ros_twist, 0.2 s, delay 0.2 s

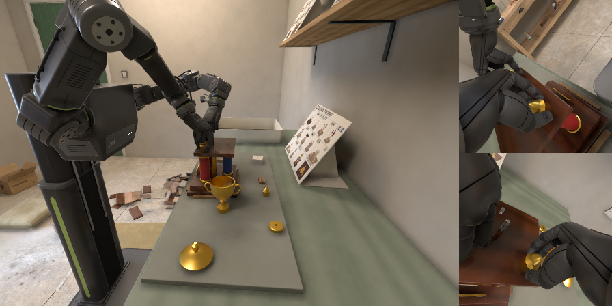R 434 -40 191, 0 1 -100, 90 -44 -1, 16, tips 8 24 104, 21 54 105, 5 52 103, -9 34 48, -18 35 43. L 437 74 192, 1 0 -100, 27 96 1, 16, tips 19 -25 104, 21 -55 106, 3 -52 105, -8 -35 48, -18 -34 43. Base. Camera 567 -708 440, -6 93 -37, 100 6 0

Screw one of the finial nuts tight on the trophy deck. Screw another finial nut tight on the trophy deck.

right_twist: {linear: {x: -0.002, y: 0.001, z: 0.001}, angular: {x: -0.01, y: -0.04, z: -0.08}}
right_gripper: {position: 0.000}
right_thumb: {thumb_x: 0.009, thumb_y: 0.003, thumb_z: -0.002}
right_index: {index_x: -0.005, index_y: -0.010, index_z: -0.003}
right_middle: {middle_x: 0.000, middle_y: 0.000, middle_z: 0.000}
right_ring: {ring_x: 0.001, ring_y: 0.004, ring_z: -0.005}
right_little: {little_x: 0.000, little_y: 0.000, little_z: 0.000}
left_twist: {linear: {x: 0.000, y: 0.000, z: 0.000}, angular: {x: -0.01, y: -0.01, z: -0.09}}
left_gripper: {position: 0.001}
left_thumb: {thumb_x: -0.008, thumb_y: -0.001, thumb_z: 0.005}
left_index: {index_x: 0.000, index_y: 0.000, index_z: 0.000}
left_middle: {middle_x: 0.000, middle_y: 0.000, middle_z: 0.000}
left_ring: {ring_x: 0.000, ring_y: 0.000, ring_z: 0.000}
left_little: {little_x: 0.000, little_y: 0.000, little_z: 0.000}
cmd_vel: {linear: {x: 0.000, y: 0.000}, angular: {z: 0.00}}
